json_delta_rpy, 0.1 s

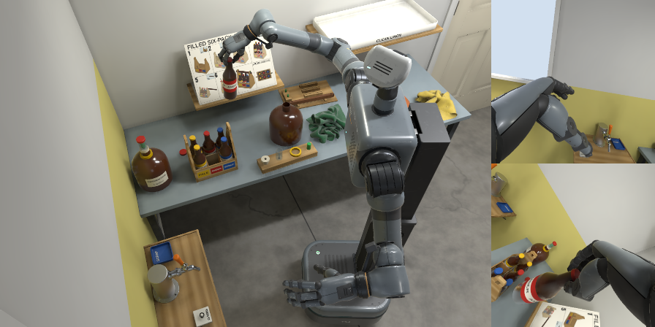R 579 -425 557, 35 -17 -92, 84 49 22, 19, tips 17 28 123, 25 64 124, 6 63 124, -13 42 57. L 312 513 554, 70 -46 -55, -69 -64 -34, 96, tips 17 13 122, 29 -106 123, 6 -107 125, -18 -107 121. Base. Camera 385 951 1565, 8 -63 -77, -100 -5 -6

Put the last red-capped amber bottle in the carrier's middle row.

{"right": {"grip": 0.04}}
